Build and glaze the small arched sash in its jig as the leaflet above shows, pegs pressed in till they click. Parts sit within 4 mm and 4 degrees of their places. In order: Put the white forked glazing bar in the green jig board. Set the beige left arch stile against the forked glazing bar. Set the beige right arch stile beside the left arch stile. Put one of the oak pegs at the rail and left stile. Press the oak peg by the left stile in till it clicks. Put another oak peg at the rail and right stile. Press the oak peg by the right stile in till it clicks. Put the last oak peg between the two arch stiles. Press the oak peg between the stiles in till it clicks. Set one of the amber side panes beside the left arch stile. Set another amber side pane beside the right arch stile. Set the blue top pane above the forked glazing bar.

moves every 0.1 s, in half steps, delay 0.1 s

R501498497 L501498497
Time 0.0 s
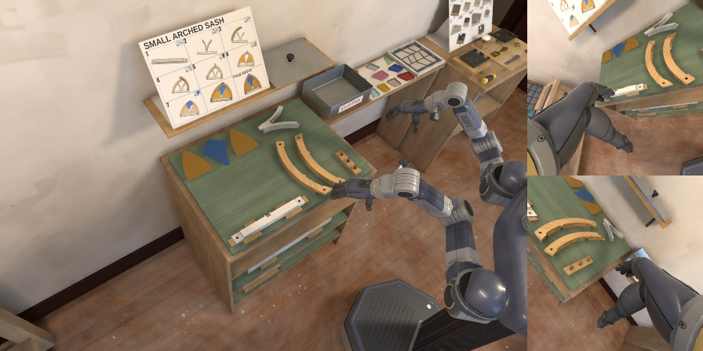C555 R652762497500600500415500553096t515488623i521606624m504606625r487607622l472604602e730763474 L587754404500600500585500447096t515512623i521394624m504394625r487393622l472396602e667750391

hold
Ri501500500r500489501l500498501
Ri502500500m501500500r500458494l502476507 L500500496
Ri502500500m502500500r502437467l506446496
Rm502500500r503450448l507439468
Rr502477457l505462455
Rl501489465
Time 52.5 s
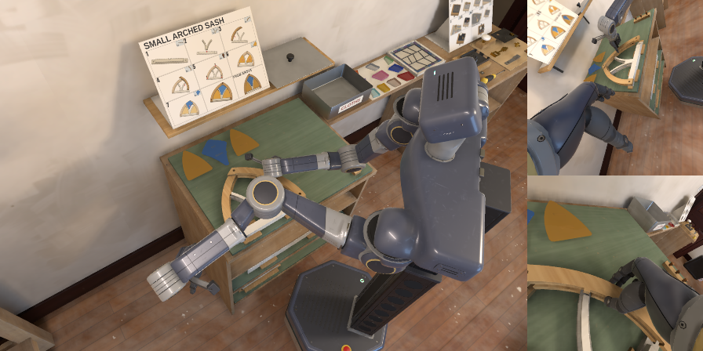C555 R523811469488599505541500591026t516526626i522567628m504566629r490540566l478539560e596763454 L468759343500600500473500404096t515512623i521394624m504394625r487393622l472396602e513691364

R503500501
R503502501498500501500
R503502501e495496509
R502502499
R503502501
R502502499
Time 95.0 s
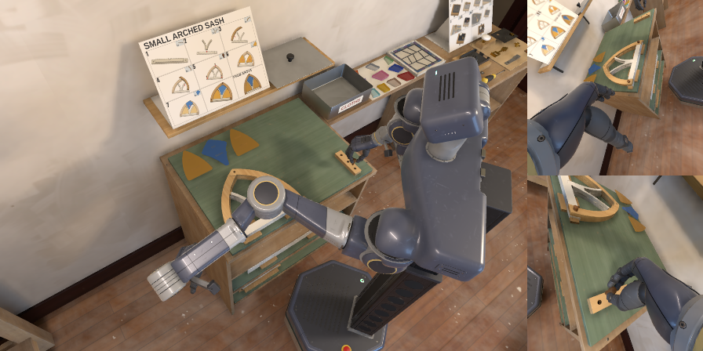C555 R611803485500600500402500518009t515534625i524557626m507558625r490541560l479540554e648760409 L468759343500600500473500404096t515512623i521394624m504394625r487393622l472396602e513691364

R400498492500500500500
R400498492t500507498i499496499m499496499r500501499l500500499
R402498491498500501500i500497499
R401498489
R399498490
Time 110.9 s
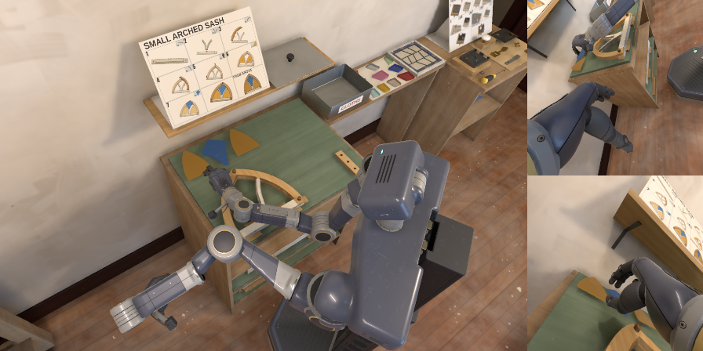C555 R461803456459568560462427556022t515528624i524565625m506565625r490540566l478539560e571798401 L442794332500600499463500407096t515512623i521394624m504394625r487393622l472396602e489725348

hold
hold
hold
hold
hold
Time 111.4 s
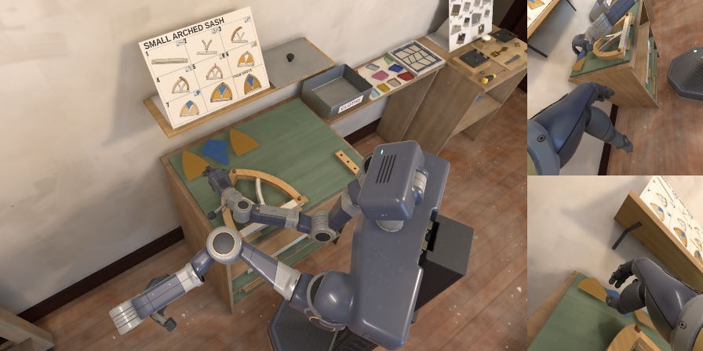C555 R460803456459568561461427556022t515528624i524565625m506565625r490540566l478539560e571798401 L441795331500600500463500407096t515512623i521394624m504394625r487393622l472396602e489725348

hold
R488512518
R477526537
R472532545
R472532545
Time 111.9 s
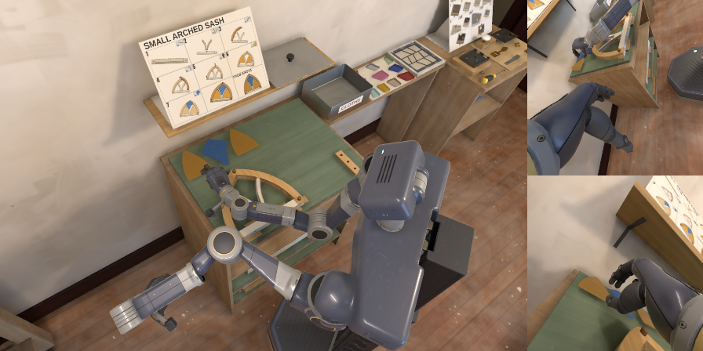C555 R457807461459568561462427556022t515528624i524565625m506565625r490540566l478539560e568797403 L441794332500600500463500407096t515512623i521394624m504394625r487393622l472396602e489725348

R476528539
R483522530
R492510517
hold
R502498499
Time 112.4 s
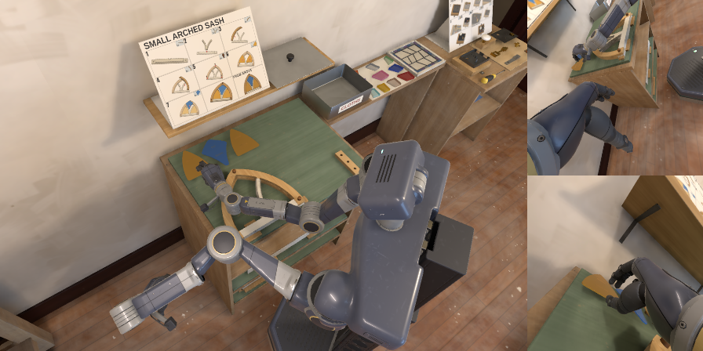C555 R452813469459568561462427556022t515528624i524565625m506565625r490540566l478539560e561793408 L441794332500600500463500407096t515512623i521394624m504394625r487393622l472396602e489725348

hold
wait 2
R500512504
R495524509
R493522514498500501500
R493516514
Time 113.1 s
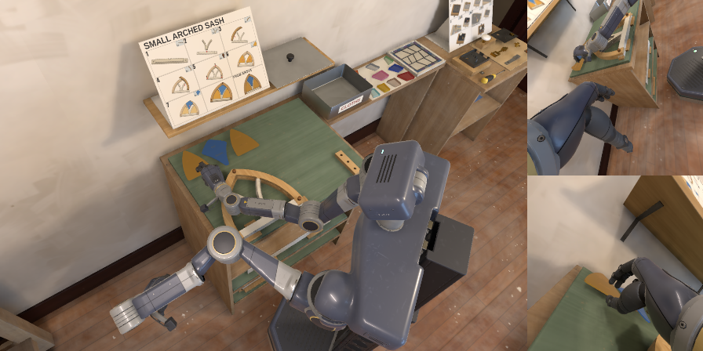C555 R451816470459568561461427556022t515528624i524565625m506565625r490540566l478539560e560792409 L442794332500600500463500407096t515512623i521394624m504394625r487393622l472396602e489725348

R493510514
R493504514
R495500513
R497500512
R499500507t500499500
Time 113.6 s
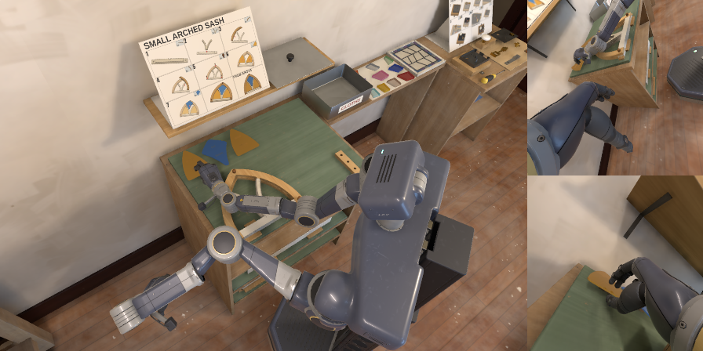C555 R448818474458568560462427556021t515529624i524565625m506565625r490540566l478539560e556789412 L442794332500600500463500407096t515512623i521394624m504394625r487393622l472396602e489725348

hold
hold
Rt500504500i500495500m500495500
hold
Rt500504500i500495500m500495500
Rt500504500i500495500m500495500
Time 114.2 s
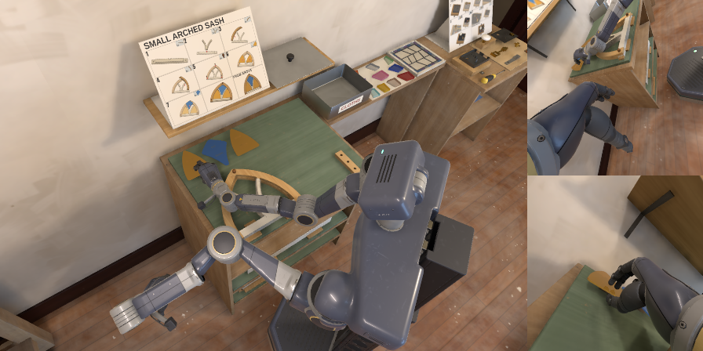C555 R448819475458568560461427557015t515531624i524562625m506562626r490540566l478539560e555789413 L441794332500600500463500407096t515512623i521394624m504394625r487393622l472396602e489725348

Rt500499500i500495500m500495500
Ri500495500m500499500
Ri500494500m500500499
Rt500505499i499498499m500497498
Rt501514496i498495497m500493497r500501498l501500498
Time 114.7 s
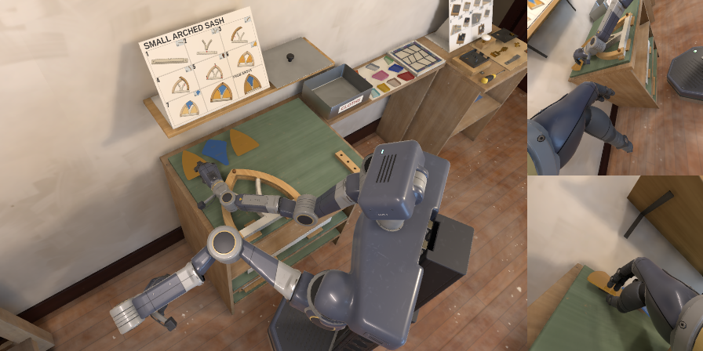C555 R448819475458568560462427556011t515531625i525556626m506558626r490540566l478539560e555789413 L442794332500600500463500407096t515512623i521394624m504394625r487393622l472396602e489725348

Rt502523493i497492496m499489496r500500497
Rt503524491i498490496m499489495r500500497l501500497
R503500501499500498500t502522492m499488495r500500497
Rm500487494r500500497l500500498
Rr500500497l500500498
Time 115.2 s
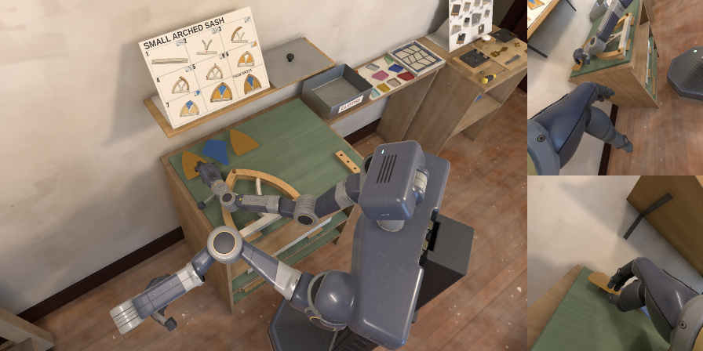C555 R447818474458568561462426556006t515535624i524555625m506557625r490540563l479539557e555789413 L442794332500600500463500407096t515512623i521394624m504394625r487393622l472396602e489725348

Rm499487494r500500497l500500498
R503500501
R503490501r500501497l500501498
R503482501500500500500
R502478499503500501500
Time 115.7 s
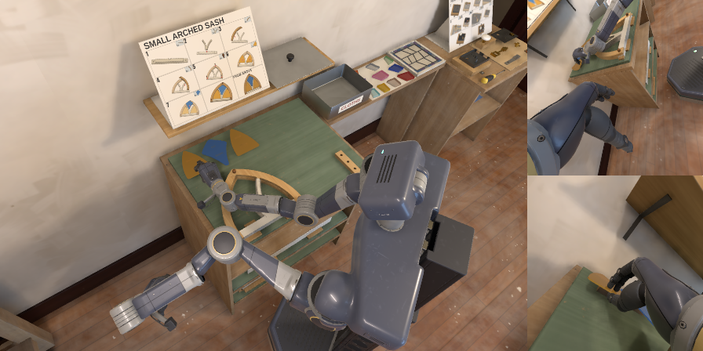C555 R447816475458568561462426556005t515535624i524554625m506556625r491540559l479540554e556789412 L441794332500600500463500407096t515512623i521394624m504394625r487393622l472396602e489725348

R504472498504500505500t502517493r499501499l500501498
R505466496508500508500
R506458495513500510500t502516494i497489496m499488494r499501499
R506452495516500511500
R506448495518500512500
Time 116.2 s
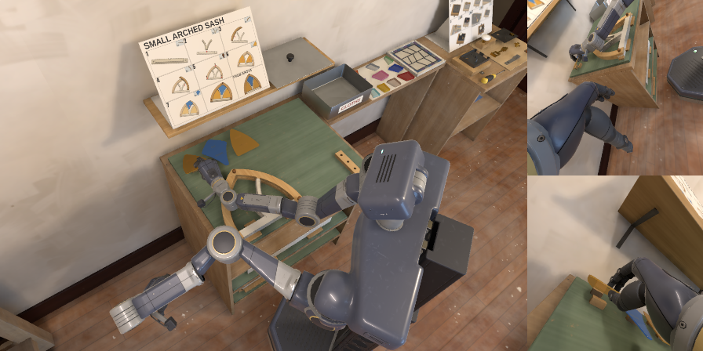C555 R448808474455561565466420550000t515540622i524554625m505553624r490542557l478541551e558790412 L441794332500600500463500407096t515512623i521394624m504394625r487393622l472396602e489725348

R508446494519500513500i498489495r500502499
R510450493516500512500
R508458492513500510500e501500497
R505472496510500507500t501513495
R504488498
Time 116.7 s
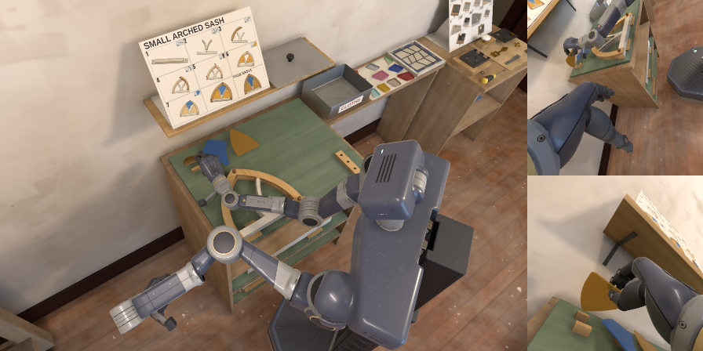C555 R449794473449545574475411537000t515540622i523553625m504552624r490543556l478541551e560792413 L442794332500600500463500407096t515512623i521394624m504394625r487393622l472396602e489725348

hold
hold
R523496479503500501500
R546492456505500502500
R561490440508500503500
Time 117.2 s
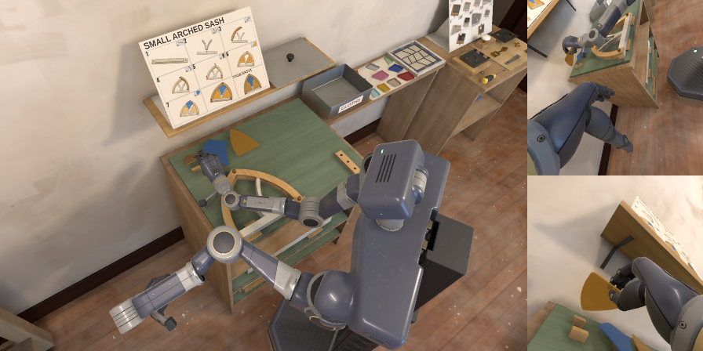C555 R451793471449542575476409535000t515540622i523553625m504552624r490543556l478541551e562793412 L441794332500600500463500407096t515512623i521394624m504394625r487393622l472396602e489725348

R568488432510500502500
R569492430510498502500
R568492432510498502500t500512496i498489495m501489494
R568492432510500502500
R568494432508500503500
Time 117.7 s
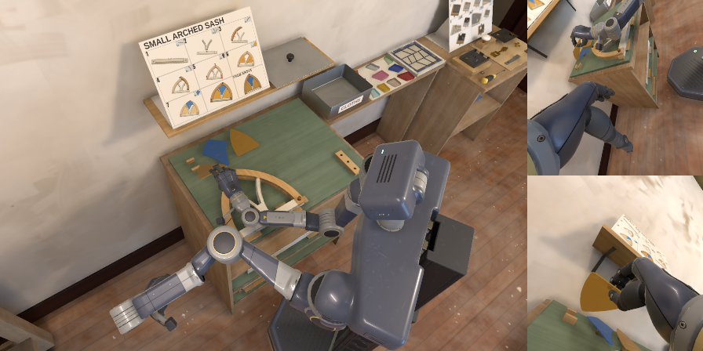C555 R468791453447535577477406527000t515540622i523553625m505553624r490543556l478541551e581802406 L442794332500600500463500407096t515512623i521394624m504394625r487393622l472396602e489725348

R565500434508500503500
R560504438508500503500
R557510442508500503500
R554514445508500503500
R551518447507500506500
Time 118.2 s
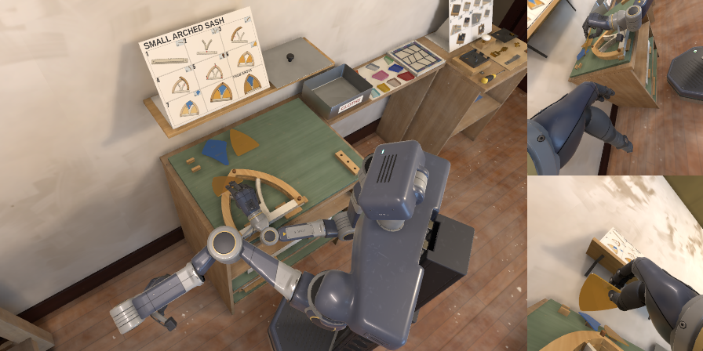C555 R485791435446529579479404520000t515540622i524552625m506553625r490543556l478541551e596805406 L442794332500600500463500407096t515512623i521394624m504394625r487393622l472396602e489725348

R550520449507500506500
R548520450506500504500m499488493
R546520451506502504500
R539518459
R530514469503500503500
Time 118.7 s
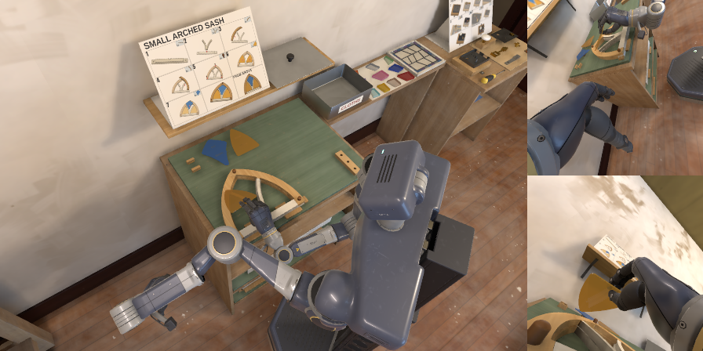C555 R498796421445522581483403514000t515540622i524552625m506553625r490543556l478541551e604805407 L442794332500600500463500407096t515512623i521394624m504394625r487393622l472396602e489725348

R517506484
R506500495
hold
Rm499488492
hold
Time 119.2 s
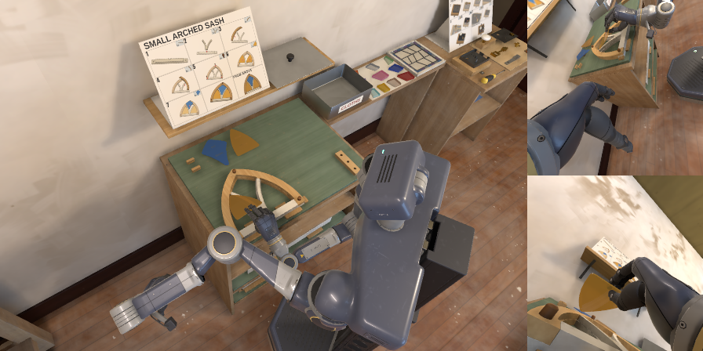C555 R502798417445520581484402513000t515540622i524552625m506553625r490543556l478541551e605805408 L441794332500600500463500407096t515512623i521394624m504394625r487393622l472396602e489725348

hold
R502506504500504504500
R500512504500508511500
R502512504502508510500
R501508502501506508500
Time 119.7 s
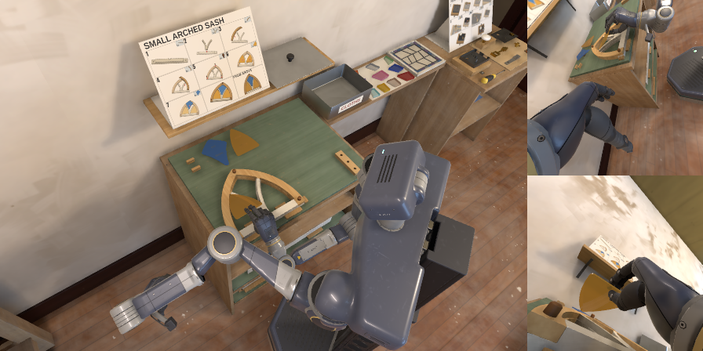C555 R502800417447517583489401513000t515540622i524552625m507552624r490543556l478541551e602805407 L442794332500600500463500407096t515512623i521394624m504394625r487393622l472396602e489725348

R503506501
hold
Rt501512496
hold
hold
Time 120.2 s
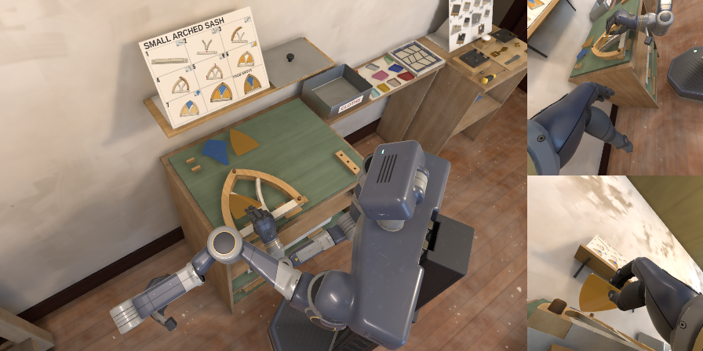C555 R502801418448515584491401513000t515540623i524552625m507552624r490543556l478541551e600805407 L442794332500600500463500407096t515512623i521394624m504394625r487393622l472396602e489725348

Rm498487491
hold
R503502501500498500500
R503508501497496499500
R503514501
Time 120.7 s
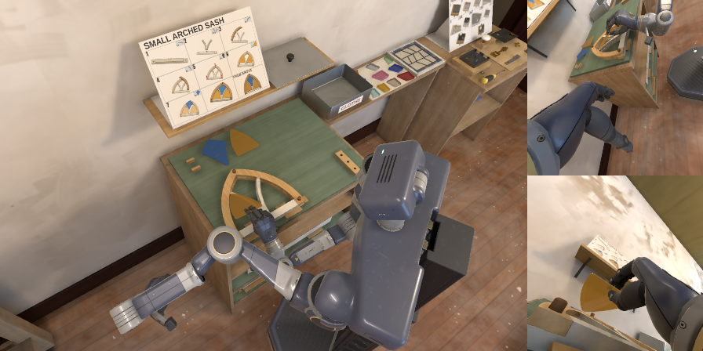C555 R502801418447516583491401513000t515539623i524552625m506552624r490543556l478541551e600805407 L441794332500600500463500407096t515512623i521394624m504394625r487393622l472396602e489725348

R503518501500498500500
R501514502
R501508502
R503504501
hold
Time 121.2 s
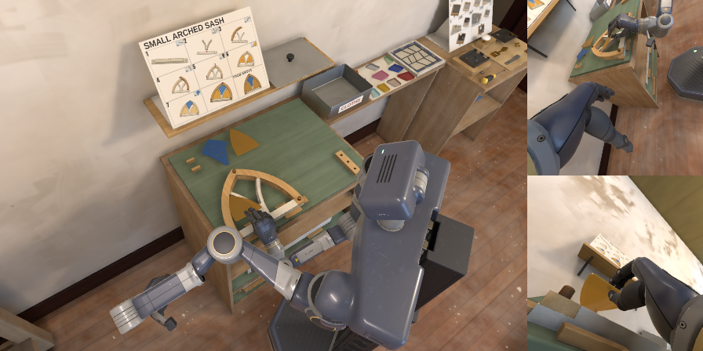C555 R501805418446517582490401514000t515539623i524552625m506552624r490543556l478541551e600805407 L441794332500600500463500407096t515512623i521394624m504394625r487393622l472396602e489725348

hold
hold
R503500501491500495500t500506498i498495498m499493496
R504500500482498488500t500501500i500499500m500499500
R505500498476496485500t500498500i500501500m500502500
R505502498472498482500t500497500i500503500m500503500
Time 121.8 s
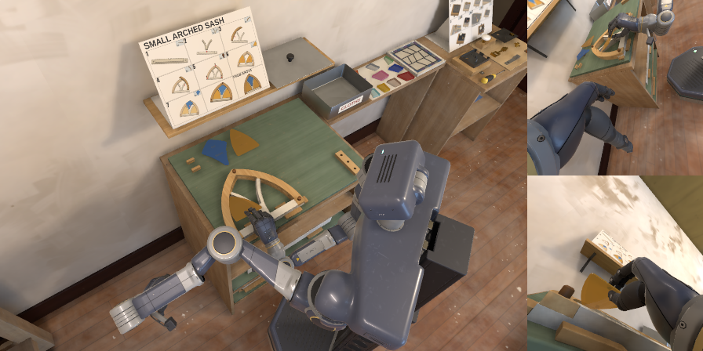C555 R502806418446525581486403520000t515539623i524553625m506552624r490543556l478541551e602805407 L441794332500600500463500407096t515512623i521394624m504394625r487393622l472396602e489725348

R504502500469498479500t500497500i500504500m500504500
R501502502469498479500t500492500i500511500m500510500r500499502l500499501
R500502504469500479500t500486501i500513501m500513501r500498505l501497503
R498504505469500479500t500485501m500511501r500499504l501498505
R498504505471500480500t500488500i500506500r500498506
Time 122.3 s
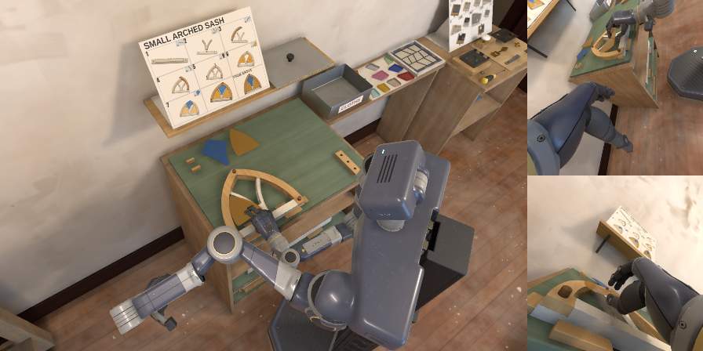C555 R502808418453556568468417547020t515528624i524563625m506563624r490542558l478540552e605805408 L442794332500600500463500407096t515512623i521394624m504394625r487393622l472396602e489725348

R498504505471500480500t500493500r500499505l500500502
R499504507469500479500m500501500r500499504l500500502
R497502508469500479500
R499502507471500478500t501500500r500500502l500500502
R500502504471502480500t501501500
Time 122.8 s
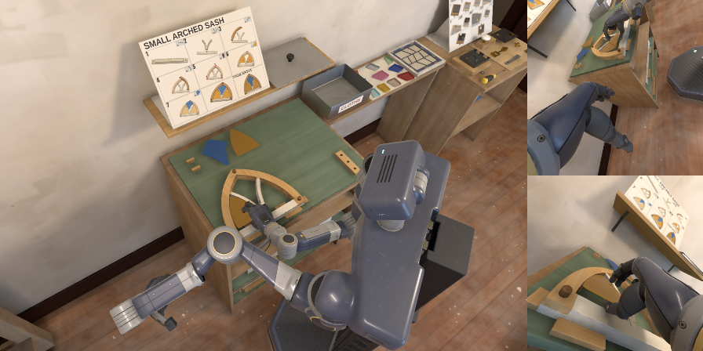C555 R501811418467582548454442567037t515517624i524569625m506569625r490540565l478539557e601805407 L442794332500600500463500407096t515512623i521394624m504394625r487393622l472396602e489725348

R501502502476500485500t500502500l501500502
R502502499482500488500t500502500
R505500498t500502501
R508498492t499502501
R509498490500500500500
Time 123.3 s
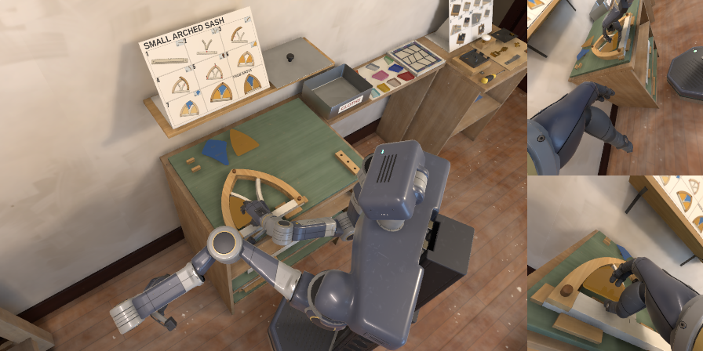C555 R502812418479593531448463577034t516521624i524569625m506569625r490540566l479539559e596805406 L441794332500600500463500407096t515512623i521394624m504394625r487393622l472396602e489725348

R509500491
R511498491
R512494488
R512484488t500501500
R513478490t500502499
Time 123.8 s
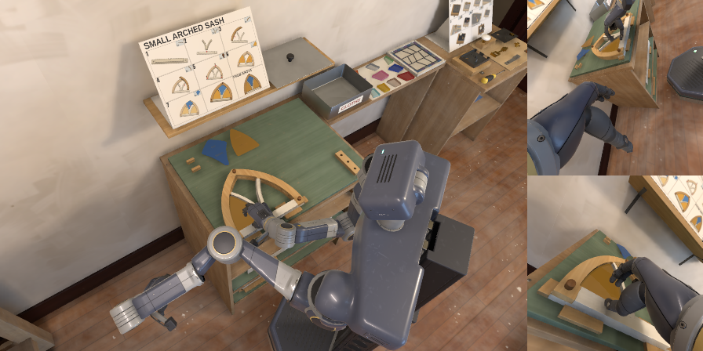C555 R504811415479593531448463577032t515522625i524569625m506569625r490540566l479539559e597805406 L442794332500600500463500407096t515512623i521394624m504394625r487393622l472396602e489725348

R508484494
hold
hold
R502500499
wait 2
R504484518503500501500t500503500i500497500m500496500
